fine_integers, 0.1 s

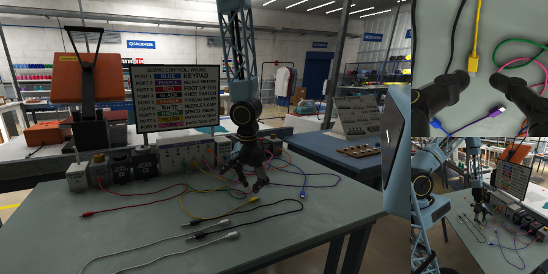R 477 -177 70, -3 -16 -99, 97 -25 1, 23, tips 0 -24 176, 30 125 157, 0 23 178, -30 125 157. Camera 196 412 451, 61 -73 -30, -77 -64 -1
47709,-17738,6975,24005,18506,-1805,2329,0,-2404,17557,3034,12480,15695,0,2256,17801,-3034,12460,15674

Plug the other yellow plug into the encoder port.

47262,-17703,5658,23678,18895,-1781,2375,0,-2437,17569,3034,12473,15705,0,2215,17811,-3034,12424,15753
